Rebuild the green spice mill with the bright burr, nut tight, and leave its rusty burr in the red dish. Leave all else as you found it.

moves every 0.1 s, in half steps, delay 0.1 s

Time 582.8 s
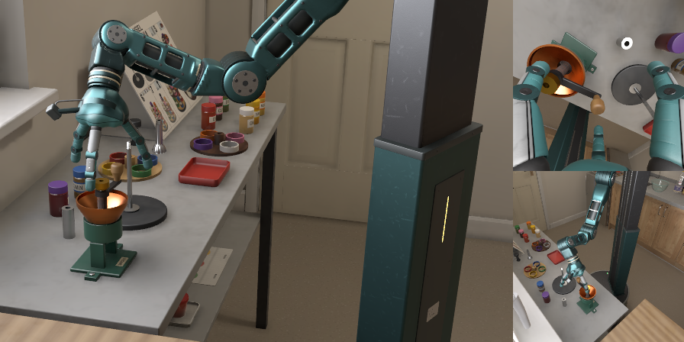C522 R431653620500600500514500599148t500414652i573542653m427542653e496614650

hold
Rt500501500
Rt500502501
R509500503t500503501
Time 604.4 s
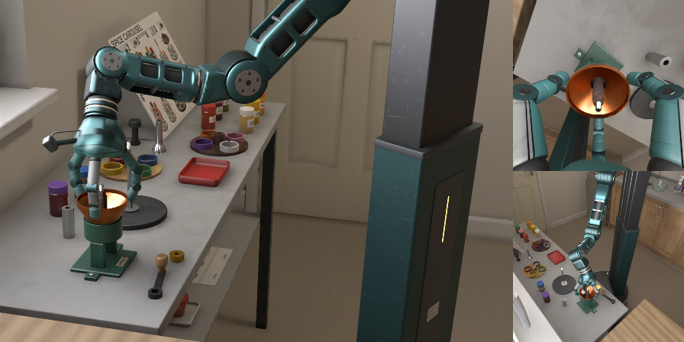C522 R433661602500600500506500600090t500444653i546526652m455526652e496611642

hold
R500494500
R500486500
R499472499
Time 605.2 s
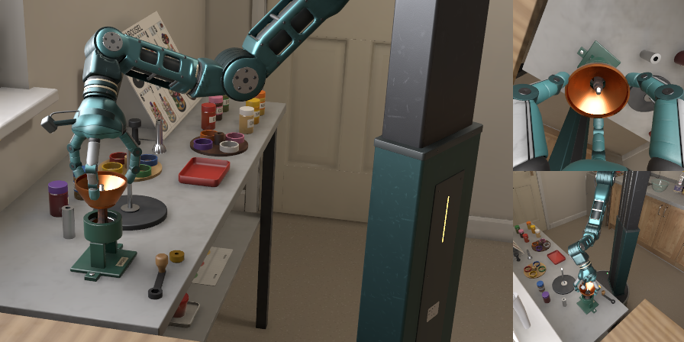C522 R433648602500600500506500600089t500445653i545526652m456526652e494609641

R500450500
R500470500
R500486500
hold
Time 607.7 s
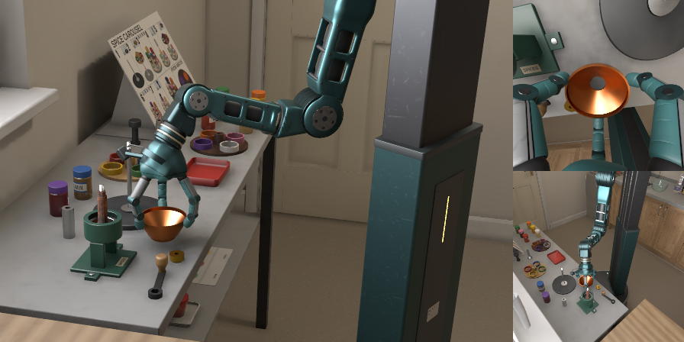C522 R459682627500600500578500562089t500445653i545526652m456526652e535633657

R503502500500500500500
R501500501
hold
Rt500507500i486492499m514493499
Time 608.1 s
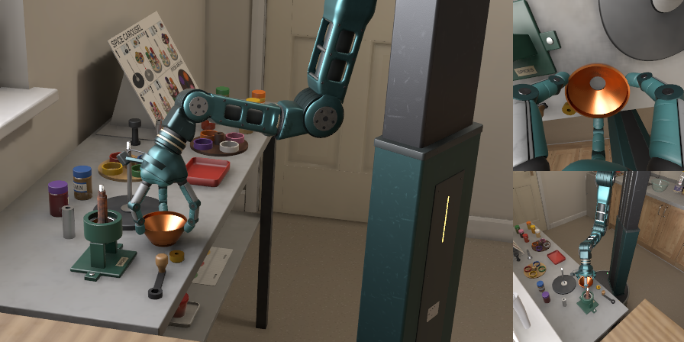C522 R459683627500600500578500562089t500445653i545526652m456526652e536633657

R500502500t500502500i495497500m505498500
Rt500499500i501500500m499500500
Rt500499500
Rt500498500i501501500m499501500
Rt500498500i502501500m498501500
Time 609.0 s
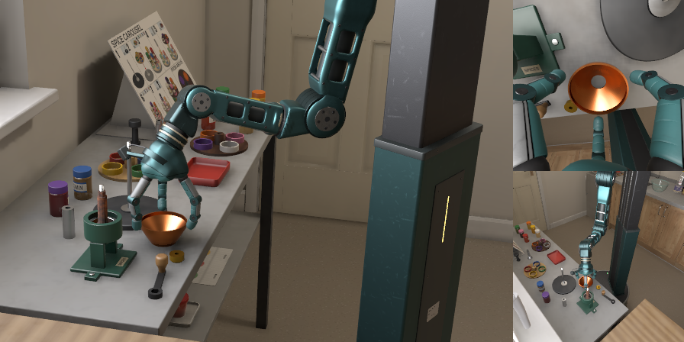C522 R459675626491600496577510563107t500438653i553531652m447530653e539634658

R500422497490498529500
R496418493490496531500
R488414486488496530500
R477414478491494524500
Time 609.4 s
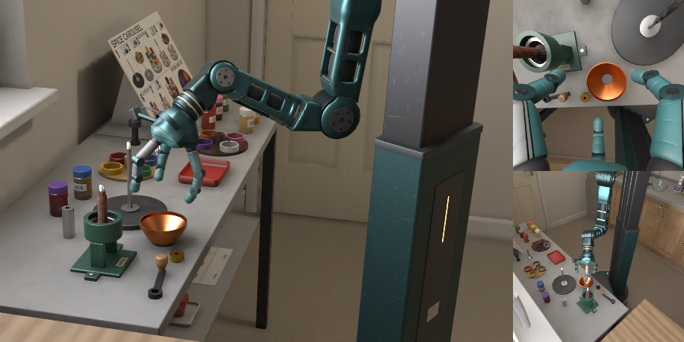C522 R457656624469594488571532563107t500438653i554531652m447531652e545634659

R465422467495494514500
R448442454501494496500
R436462443506492481500
R432484439512492473500
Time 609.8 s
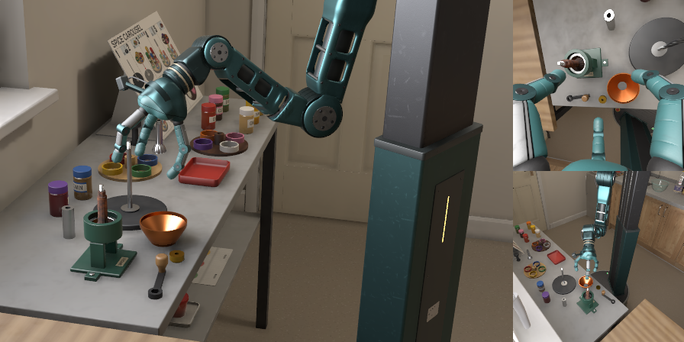C522 R447645615472595487568529567107t500438653i554531652m447531652e528631653

R436498443513494471500
R446506449512494473500
R458512460512496476500
R472516474509498481500
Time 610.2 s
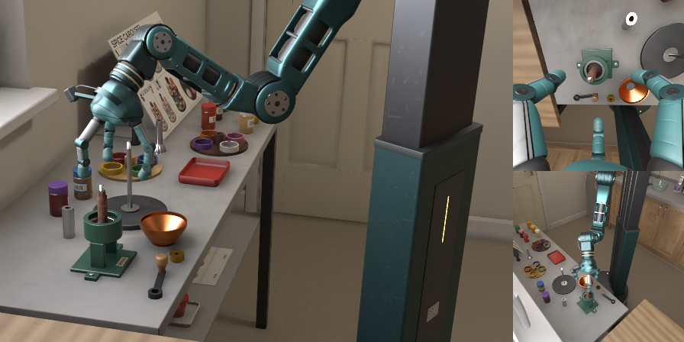C522 R435647604493600497569507572107t500438653i554531652m447531652e506619642

R484518485507498487500
R493514493504498493500
R497508497
hold
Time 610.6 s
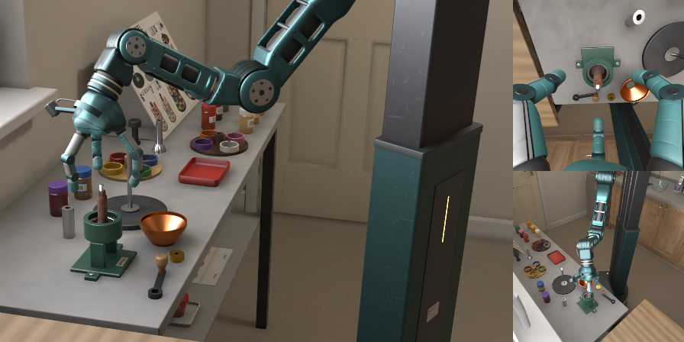C522 R433650602500600500569500573107t500438653i554531652m447531652e501615639

hold
hold
hold
R499510501t500508500i495497500m505497500
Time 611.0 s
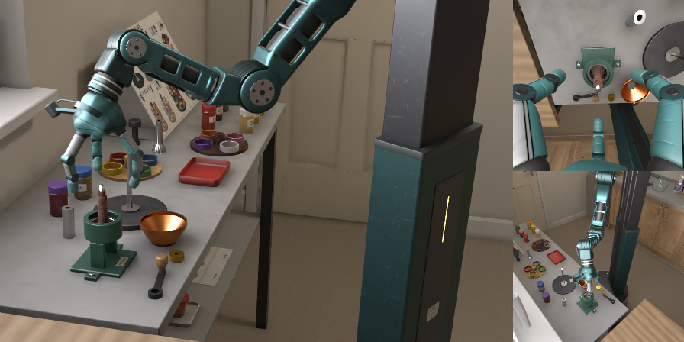C522 R433650602500600500569500573107t500438653i554531652m447531652e502615639

R499520501t500514500i490494500m510494500
R501522501i489494500m510494500
R500520500i489494500m510494500
R500520500t500503500i490494500m510494500
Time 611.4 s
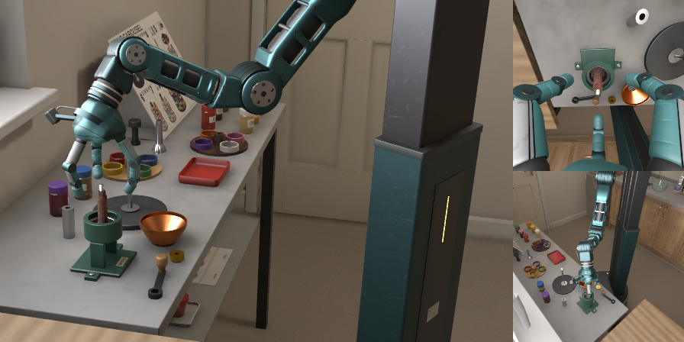C522 R433654602500600500569500573082t500452653i543525652m457525652e503616640

R500520500t500507500i490494500m510494500
R501518501t500512500i490494500m510494500
R500516500t500512500i490494500m510494500
R500514500t500512500i490494500m511494500
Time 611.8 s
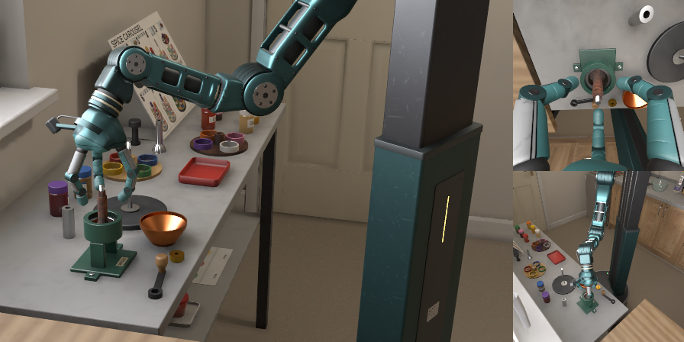C522 R433659602500600500569500573053t500464653i529517653m470517653e504617640

R500514500t500513500i490494500m511494500
R500512500t500513500i489494500m511494500
R500508500t500513500i489494500m511494500
Rt500505499i497498499m503499499
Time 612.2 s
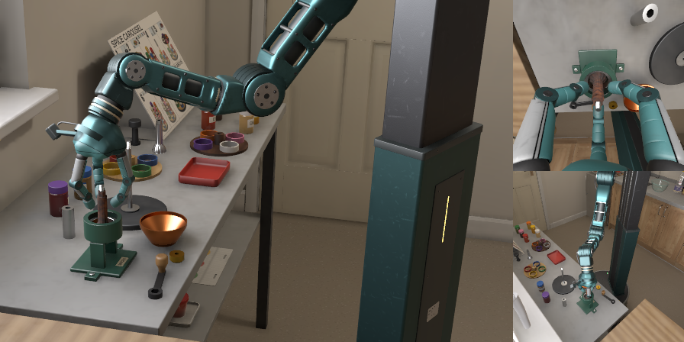C522 R433661602500600500569500573023t500480653i517510653m483510653e504617641

Rt500508496i490494495m511494495
Rt500503500i498499500m503499500
Ri498499501m502499501
R500500500t500501500i498499499m503498499
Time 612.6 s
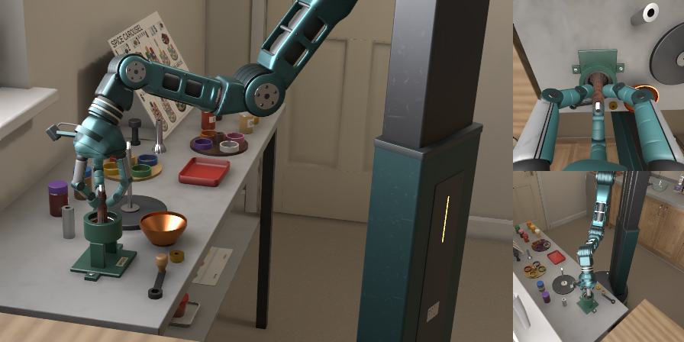C522 R433661602500600500569500573016t500483652i514508652m486508652e504618641

R500500500t500511493i485491490m516491489
R500492500t500520487i475485481m526485480
R500480500t500521487i474485480m527485479
R500462500t500517490i477487484m523487484
R500444500t500514493i482489488m518489488
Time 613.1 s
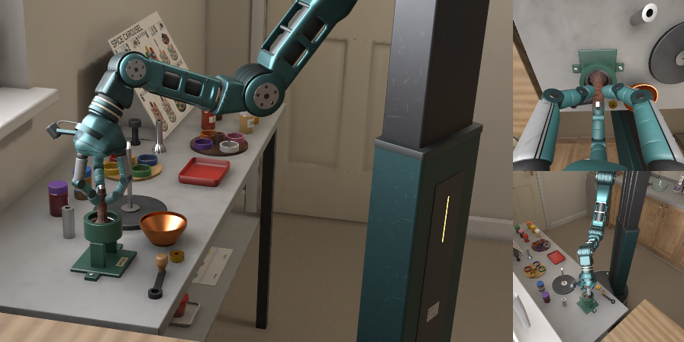C522 R433658602500600500569500573011t500485650i512507650m489506650e503617640

R500426500t500516491i479488486m521488486
R500414500t500513493i483490489m517490489
R500420500t500515491i481488487m519489487
R500434500t500518490i478487484m522487484
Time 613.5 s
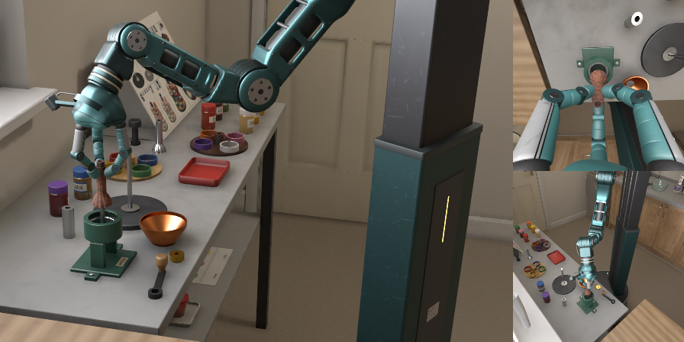C522 R433640602499600500569500573011t500485650i512507650m489507650e499613638

R500458500t500520488i475485481m525485481
R500480500
R500494500
R500498500i476485482
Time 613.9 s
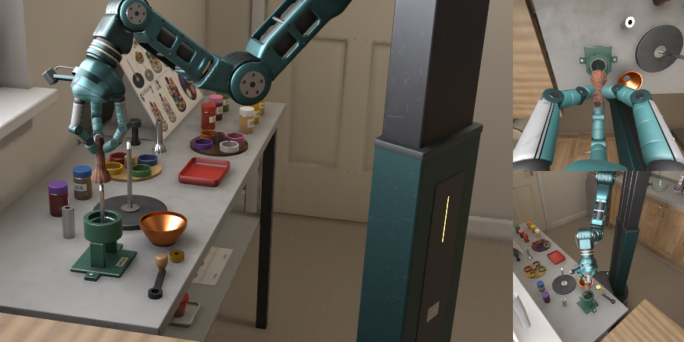C522 R433634602500600500569500573011t500485650i511507650m489506650e497611637

hold
hold
R502470504495498509500
R503440508489496520500
R505422521487498529500
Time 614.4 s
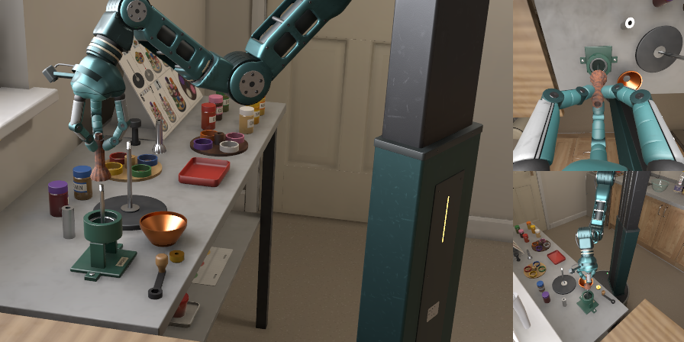C522 R433628602492600496567508574011t500485650i511507650m489506650e497612638

R507418537487500532500
R509428561488502530500
R513448580492504529500i476485482m524485482
R514476593497506524500i476485482m524485482
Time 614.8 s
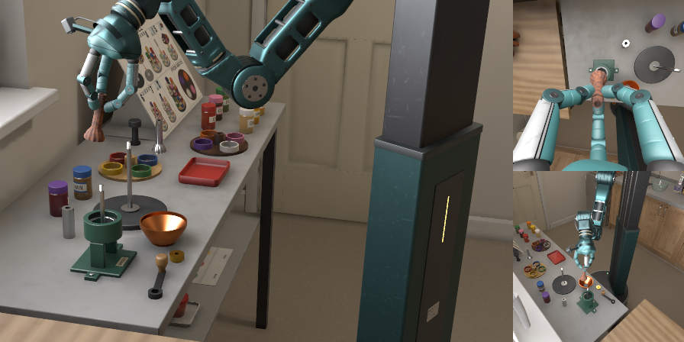C522 R434613612472595488564528571011t500485650i511507650m489506650e500616646

R517500598499506521500i476485482m524485482
R519516600502508513500i476485482m524485482
R522528597506508505500i476485482m524485482
R523534593507508501500i476484482m524485482
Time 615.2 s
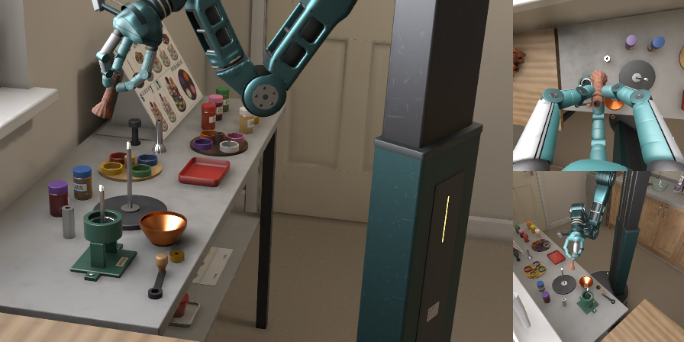C522 R437614634459590490563537568011t500485650i511507650m489506650e510624657

R524536591507508498500i476484482m524485482
R527536591508506497500i477484482m524485482
R530538591510506498500i477484482m524485482
R533538591510508498500i477484482m523485482
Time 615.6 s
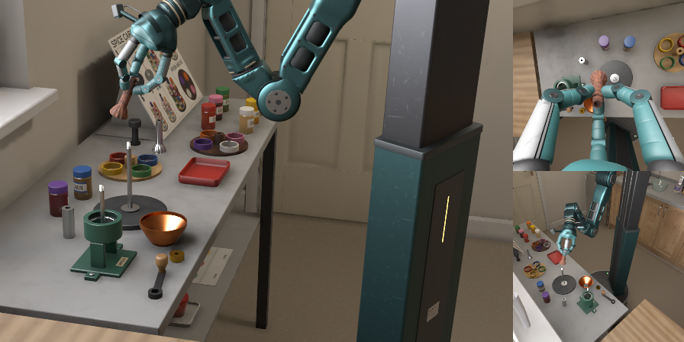C522 R443623657459591498567532567011t500485650i511507650m489506650e519628665

R537536589508508497500i477484482m523484482
R538538588508508497500i477484482m523484482
R538538585508508497500i477484482m523484482
R539538584508508497500i477484482m523484482
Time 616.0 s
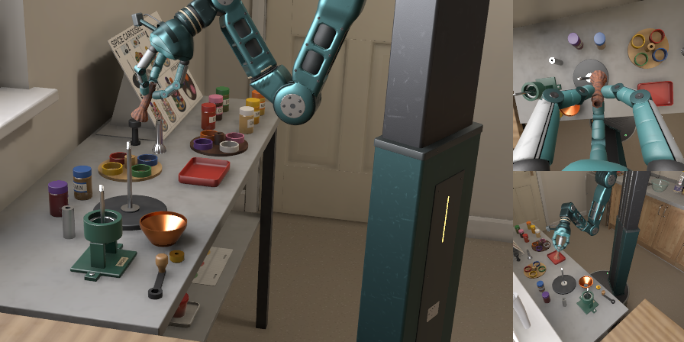C522 R452632677460592506572527564011t500485650i511507650m489506650e530631669

R542538584507508496500i477484482m523484482
R545540583507508493500i477484482m523484482
R547542582505508489500i477484482m523484482
R546546576501508482500i477484482m523484482
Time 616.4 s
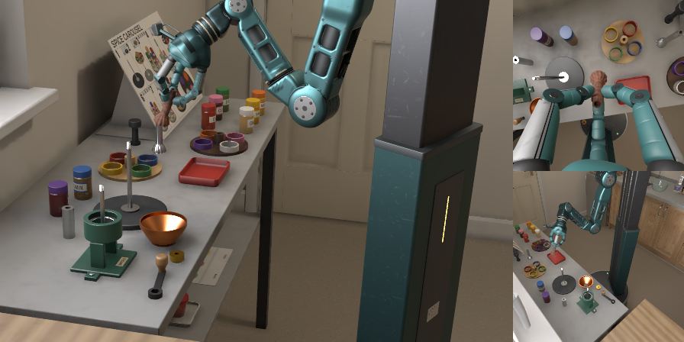C522 R460639693465593512576521561011t500485650i511506650m489506650e537633671

R546550573498508476500i477484482m523484482
R542556569493506472500i477484482m523484482
R537564560491504472500i477483482m523484482
R528566546489502473500i477483482m523484482
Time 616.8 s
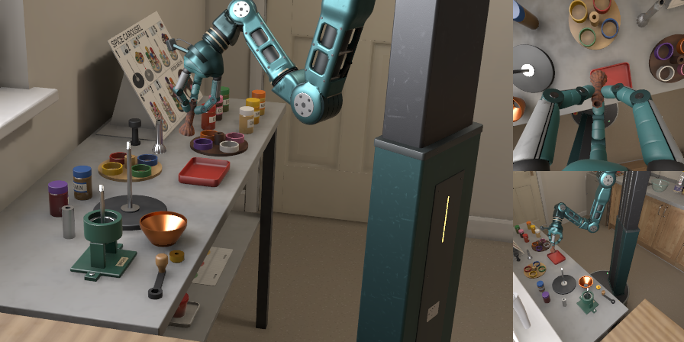C522 R470652709483598509582509557011t500485650i511506650m489506650e535632676

R522562532488500478500i477483482m523484482
R513550518491500483500i477483482m523484482
R506538508494500489500t500521487i477483482m523484482
R500524503496500493500i477483482m523484482
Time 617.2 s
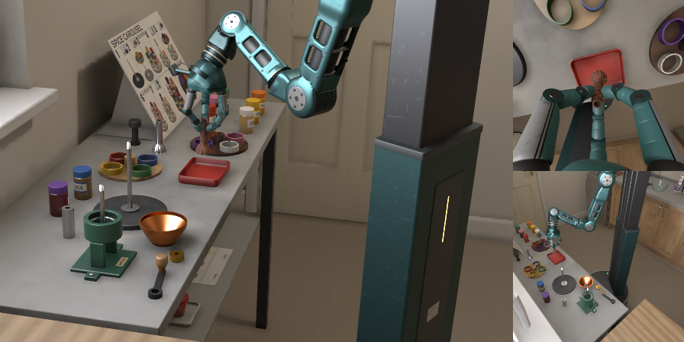C522 R475666715499600501583501556011t500485650i511506650m489506650e533631680

R499510501i477483482m523483482
R500502500i477483482m523483482
Ri477483482m523483482
Ri477483482m523483482
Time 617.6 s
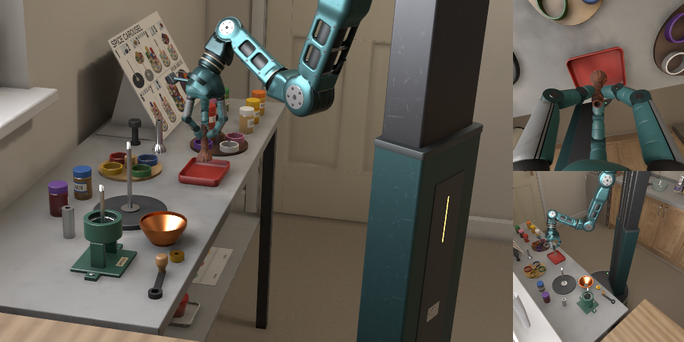C522 R475667716500600500583500556011t500485650i511507650m489506650e533630680

Ri477483482m522483482
R500502500i478483482m522483482
R500516500i478483481m522483482
R500532500i478483481m522483482
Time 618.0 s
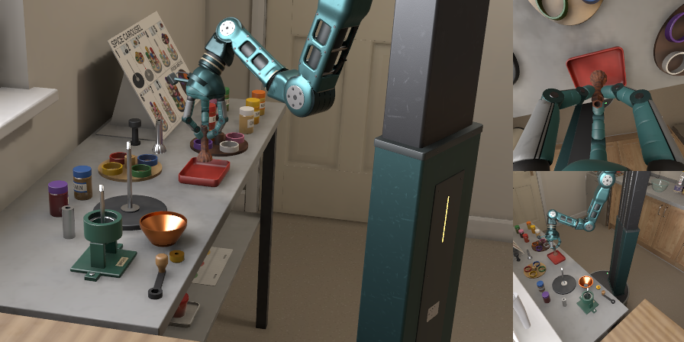C522 R475669716500600500583500556011t500485650i511507650m489506650e533631680

R501536499i478483482m522483482
R503534500i478483482m522483482
R501526501i478483482m522483482
R500518500i478483482m522483482
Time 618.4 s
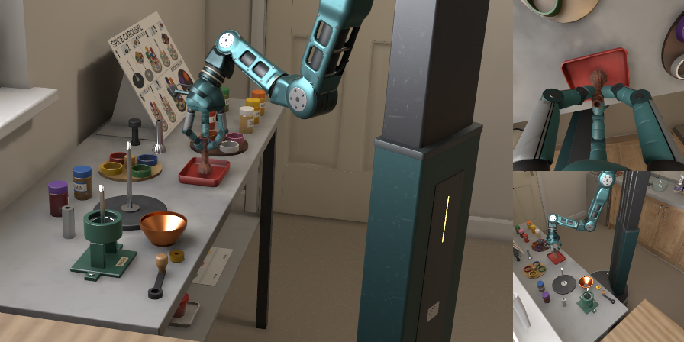C522 R475676716500600500583500556011t500485650i511506649m489506650e534631679

Ri478483482m522483482
Ri478483482m522483482
Ri478483482m522483482
Ri478483482m522483482
R500502500t500516491i483487488m517487488
Rt500506497i494495496m506495496
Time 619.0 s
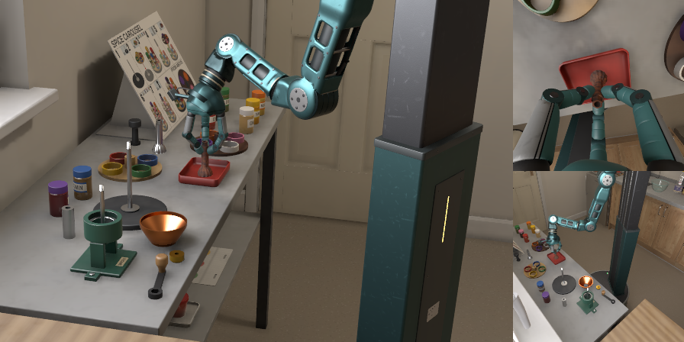C522 R475677716500600500583500556011t500485650i511507650m489506650e535631678

R500502500t500499500i501500500m499500500
Rt500499500
Rt500498500i501500500m499501500
Rt500498500i501501500m499501500
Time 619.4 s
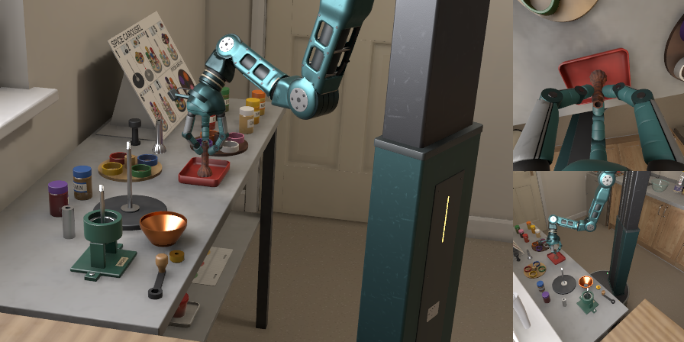C522 R475677716500600500583500556016t500483650i514508650m487508650e535631678

R500496500t500494500i506503500m494504500
R499472501504504504500t500487501i514508501m486508501
R495446506507510510500t500484502i516509502m484509502
R485444519510516515500
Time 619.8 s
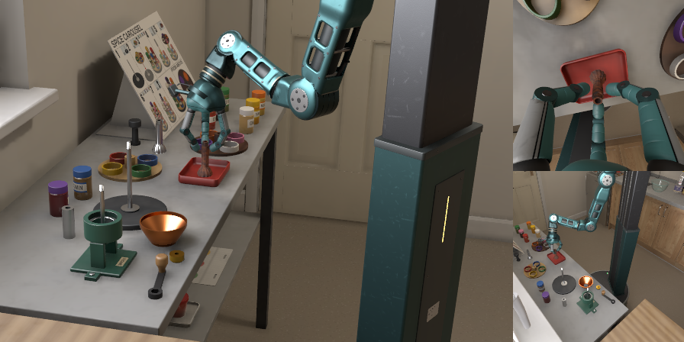C522 R474670717495600504585502552046t500468652i527515652m473515652e535631678

R473458535513522521500t500493501m493504501
R465474546513526524500
R459486552512526525500
R457496555511526524500i501501500
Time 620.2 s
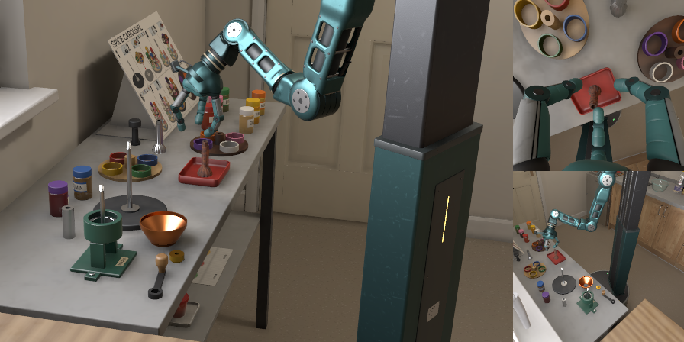C522 R465664727479597515592514536055t500464653i530518652m469518652e536632678

R454502558509526520500
R450504562500528508500
R448506564489530498500
R448508564483528489500
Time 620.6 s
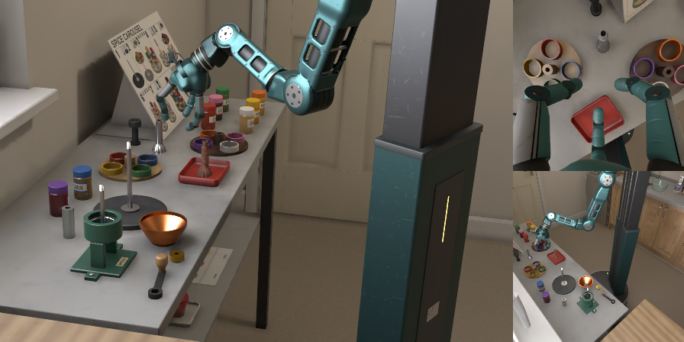C522 R454666741480597517597518514056t500464653i531518652m469518652e529628685

R451510558481526485500
R455506554480524484500
R461504548481522482500
R470502538485518483500
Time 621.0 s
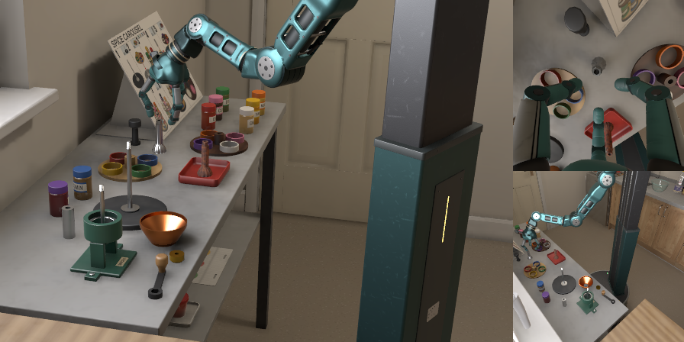C522 R446667751493600505600507496056t500464653i531518652m469518652e513615700

R478502526490512488500
R488502516493506493500
R495502506497504497500
R499500501
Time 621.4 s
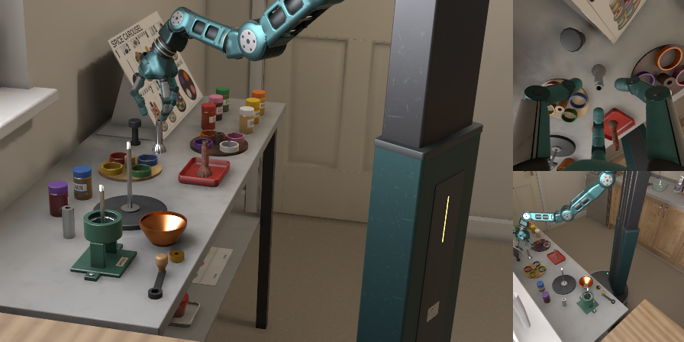C522 R443668755500600500599500489056t500464653i531518652m469518652e506606706

hold
hold
hold
R501518501t500503500i498499500m502499500
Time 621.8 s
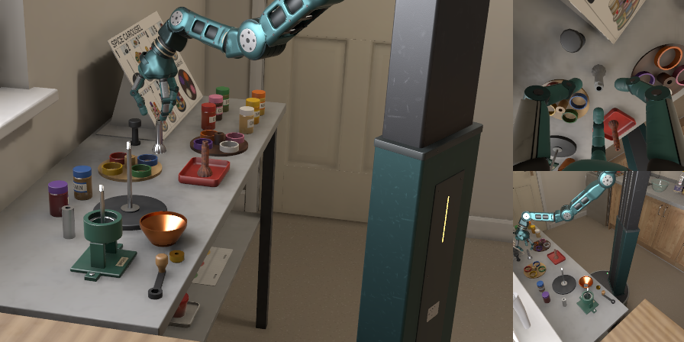C522 R443667755500600500599500489056t500464653i531518652m469518652e507607706

R503534500t500509500i493496500m507496500
R501536499t500512500i490494500m510494500
R500532500t500512500i490494500m510494500
R500526500t500512500i490494500m510494500
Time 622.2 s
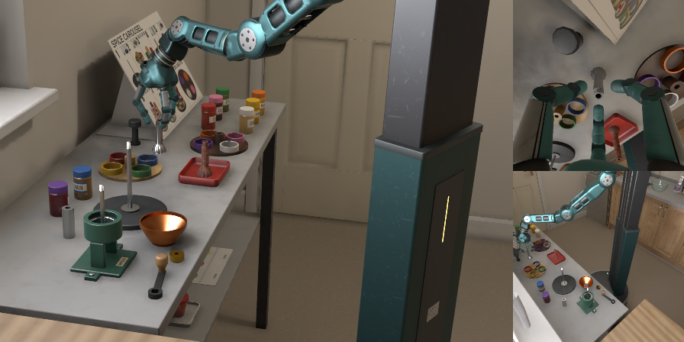C522 R443675755500600500599500489035t500476653i523513652m477513653e506606707

R500520500t500505500i490494500m510494500
Rt500505500i496498500m505497500
Rt500504500i496498500m505497500
Rt500505498i496498498m504497498
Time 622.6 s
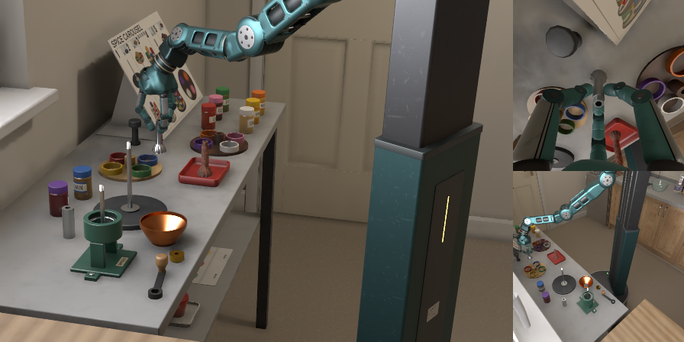C522 R443677755500600500599500489017t500483653i515509652m486508653e506605707

Rt500512494i485491492m515491491
Rt500519490i477487485m523487485
Rt500519489i477486484m524486483
R500496500t500520489i476486483m525485482
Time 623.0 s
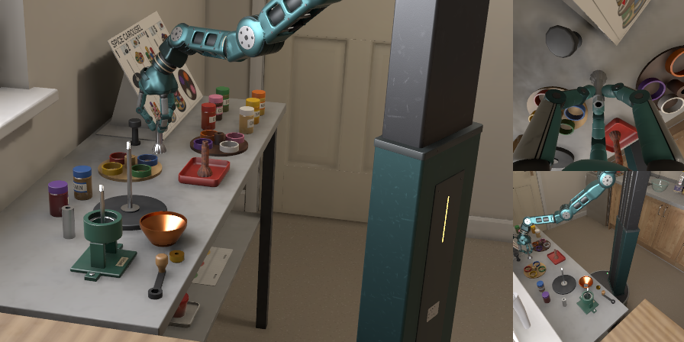C522 R443677755500600500599500490011t500486651i512507651m488507651e506605707

R500488500t500519489
R500470500i477487484m524486483
R500454500
R500448500
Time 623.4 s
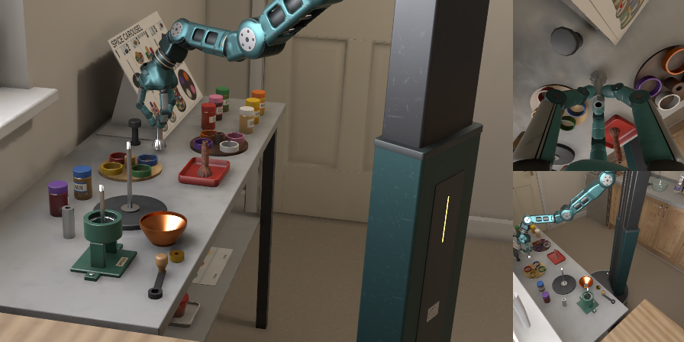C522 R443672755500600500599500489011t500487651i512507651m488507651e507607706

R501452499
R501470499
R500490500t500518490i478487485m523486484
hold
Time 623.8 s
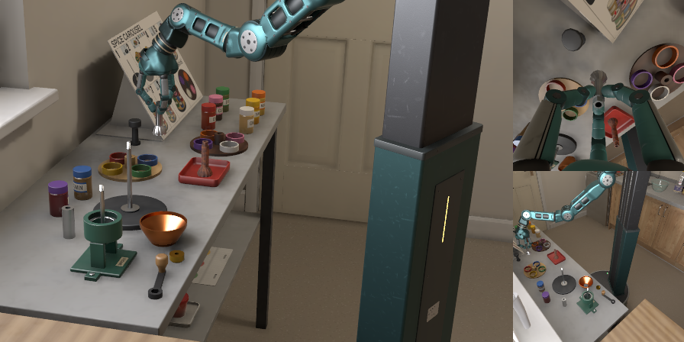C522 R443665755500600500599500489011t500487651i512507651m488507651e507607706

hold
hold
R489492473507494510500
R481486444516490518500
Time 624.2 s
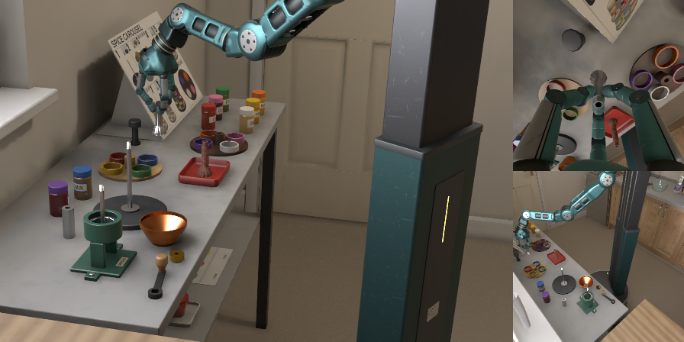C522 R441664751495600504600505492011t500487651i512507651m488507651e508610704

R478484424519488523500
R478480419518486525500
R477478413516486526500
R474478410515486528500
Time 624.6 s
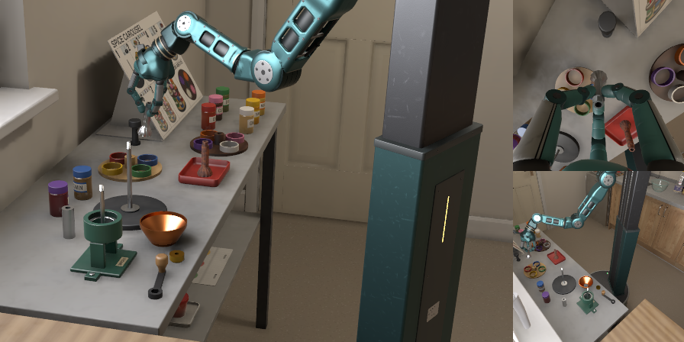C522 R436660733475596516597525504011t500487651i512507651m488507651e517623688

R474478407514484526500
R477478405511482524500
R480478402505482515500
R480476402500484508500
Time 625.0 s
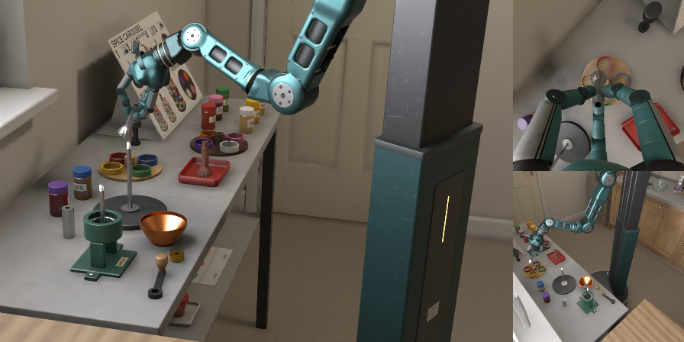C522 R431655715460590518591537517011t500487651i512507651m488507651e525629676

R481476403499484504500
R484478403496484502500
R487478403496482499500
R488476401497482500500
